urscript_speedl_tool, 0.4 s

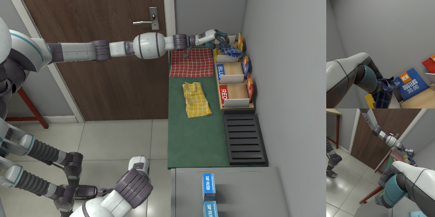R -153 935 414, 1 100 0, 4 0 100, 36, tips 21 30 153, 30 86 154, 6 86 155. L 264 978 1197, 86 52 -3, -52 86 3, 0, tips 18 -45 154, 26 -64 155, 6 -62 155. Base. Camera 1125, -6 78 62, 100 8 0

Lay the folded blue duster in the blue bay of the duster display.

speedl(in_tool([0.000, 0.000, 0.000, 0.00, 0.00, 0.00]), a=5) # right
rq_move(178) # right
set_thumb([0.000, 0.000, 0.000]) # right
set_index([0.000, 0.000, 0.000]) # right
set_middle([0.000, 0.000, 0.000]) # right
speedl(in_tool([0.003, 0.054, 0.007, 0.04, 0.00, 0.00]), a=5) # left
rq_move(255) # left
set_thumb([0.000, 0.000, 0.000]) # left
set_index([0.000, 0.000, 0.000]) # left
set_middle([0.000, 0.000, 0.000]) # left
set_base([0.000, 0.000, 0.000])
